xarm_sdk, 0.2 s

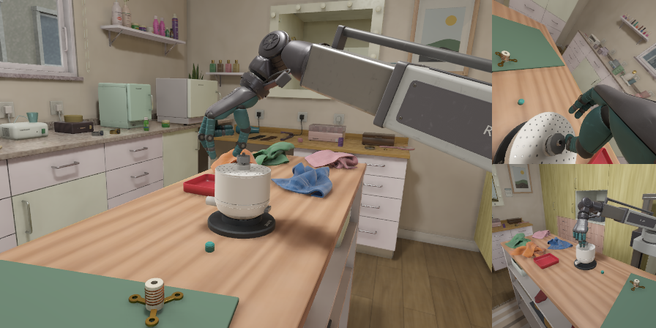R 678 -172 158, 1 -1 -100, 82 57 0, 35, tips 8 23 121, 24 73 123, 6 73 123, -8 31 78, -18 32 70. Base. Camera 367 434 284, 39 -90 -22, -92 -40 3
arm.set_servo_cartesian([677.8, -172.2, 157.6, -179.9, 0.8, 124.9])
arm.set_gripper_position(319)
arm.move_thumb(7.6, 22.6, 121.0)
arm.move_index(23.6, 72.6, 122.8)
arm.move_middle(5.8, 72.5, 123.3)
arm.move_ring(-8.5, 31.5, 78.1)
arm.move_little(-18.4, 32.5, 70.1)
base.move(0.0, 0.0, 0.0)

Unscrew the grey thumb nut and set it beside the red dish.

arm.set_servo_cartesian([667.3, -159.7, 156.4, -180.0, 0.6, 124.7])
arm.set_gripper_position(277)
arm.move_thumb(18.4, 27.2, 121.5)
arm.move_index(24.1, 72.8, 122.4)
arm.move_middle(5.8, 72.9, 122.8)
arm.move_ring(-8.5, 31.2, 77.4)
arm.move_little(-17.9, 31.9, 70.0)
base.move(-0.1, 0.2, 0.0)
